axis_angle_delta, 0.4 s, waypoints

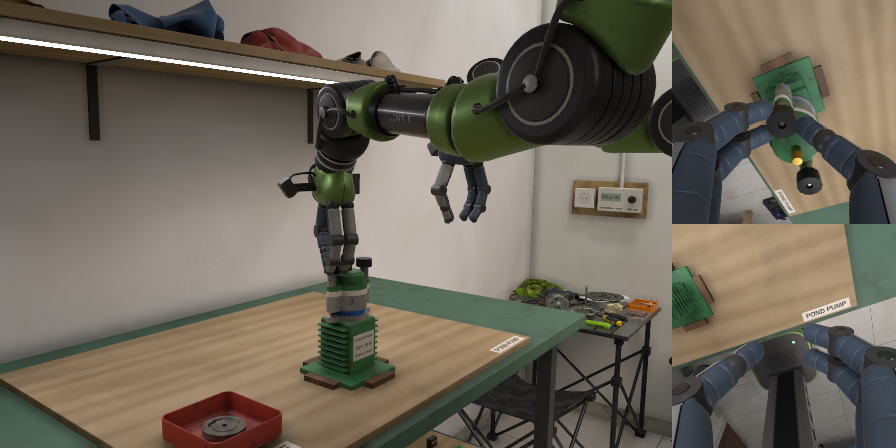R 571 -220 255, 0 0 -100, -25 -97 0, 32, tips 0 -25 145, 12 24 147, -12 24 147. L 641 40 198, 0 0 -100, 88 -47 0, 18, tips 0 18 146, 12 -18 147, -12 -16 147. Base. Camera 60 715 366, 64 -76 -12, -76 -65 0

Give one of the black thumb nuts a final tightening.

right position: 0.0 0.0 0.0; gripper: 3.2; thumb: 0.0 0.0 0.1; index: 0.0 0.0 0.0; middle: 0.0 0.0 0.0
left position: 0.0 -0.1 -0.1; rotation: 0.01 0.01 -1.00 28.9; gripper: 0.0; thumb: 0.0 -3.9 -2.7; index: 0.0 3.4 -1.9; middle: 0.0 3.2 -1.8
base: 0.0 0.0 0.0
